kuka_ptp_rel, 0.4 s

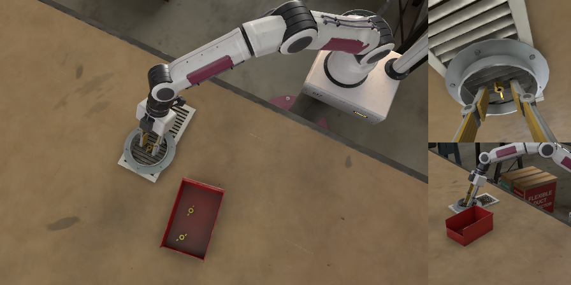R joints 43 51 57 18 51 -42, 624 -477 37, 44 -8 -89, 18 98 0, 38. Camera 751 -194 985, -23 -11 -97, -45 89 1

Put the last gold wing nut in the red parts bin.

PTP_REL {A1 -0.01, A2 0.07, A3 -0.08, A4 -0.04, A5 0.02, A6 0.02}
GRIP(0.2)
